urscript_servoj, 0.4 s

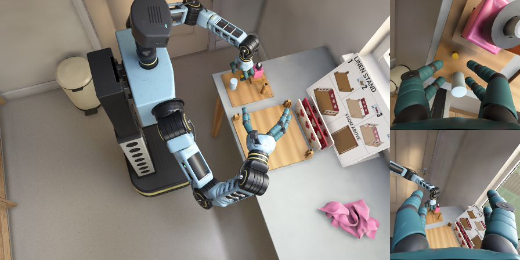R joints 16 52 53 117 -54 89 -131, 347 -335 537, 54 84 -7, 78 -47 41, 112, tips 19 -66 131, 19 66 131, -19 66 131, -19 -66 131. L joints 62 23 -73 85 -114 92 -10, 488 73 69, -3 -2 -100, 38 -92 0, 41, tips 18 29 131, 19 -29 131, -19 -28 131, -19 28 131. Torso joints 741. Base. Camera -4 -662 1475, 12 34 -93, 95 -31 1
servoj([0.2815, 0.9068, 0.9209, 2.0337, -0.9496, 1.5556, -2.2945]) # right
rq_move(0) # right
set_thumb([0.019, -0.066, 0.131]) # right
set_index([0.019, 0.066, 0.131]) # right
set_middle([-0.019, 0.066, 0.131]) # right
set_ring([-0.019, -0.066, 0.131]) # right
servoj([1.0785, 0.4050, -1.2784, 1.4761, -1.9962, 1.6049, -0.1788]) # left
rq_move(161) # left
set_thumb([0.018, 0.029, 0.131]) # left
set_index([0.019, -0.029, 0.131]) # left
set_middle([-0.019, -0.028, 0.131]) # left
set_ring([-0.019, 0.028, 0.131]) # left
set_torso([0.741])
set_base([0.000, 0.000, 0.0000])

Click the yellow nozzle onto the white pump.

servoj([1.0558, 0.3961, -1.2950, 1.4491, -2.0164, 1.5697, -0.1902]) # left
rq_move(180) # left
set_thumb([0.018, 0.025, 0.131]) # left
set_index([0.019, -0.025, 0.131]) # left
set_middle([-0.019, -0.023, 0.131]) # left
set_ring([-0.019, 0.023, 0.131]) # left
set_base([0.000, 0.000, -0.0001])
